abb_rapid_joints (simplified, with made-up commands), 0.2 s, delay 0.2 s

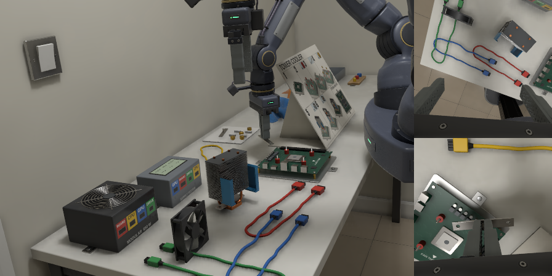R joints -17 47 -3 104 -30 38 13, 448 -90 85, 0 0 -100, 44 -90 0, 3. L joints -11 13 -15 88 -17 79 0, 443 303 343, 0 0 -100, 0 -100 0, 110. Torso joints 563. Base. Camera 320 1186 500, 22 -93 -31, -98 -20 -10
T_ROB_R: MoveAbsJ [-16.8,47.2,-2.6,103.8,-29.6,37.9,13.5], v10, fine, tool0;
T_ROB_R: g_MoveTo 3.2;
T_ROB_L: MoveAbsJ [-10.7,13.1,-14.6,87.9,-17.1,78.6,-0.2], v10, fine, tool0;
T_ROB_L: g_MoveTo 110.0;
Set_torso [563.4];
Set_base [0.0,0.0,0.0];

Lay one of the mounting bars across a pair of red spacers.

T_ROB_R: MoveAbsJ [-22.7,49.8,6.4,110.2,-39.8,36.9,-5.5], v300, fine, tool0;
T_ROB_R: g_MoveTo 0.2;
T_ROB_L: MoveAbsJ [-10.6,13.2,-14.6,87.9,-17.1,78.6,-0.2], v10, fine, tool0;
Set_base [-0.1,0.1,0.0];
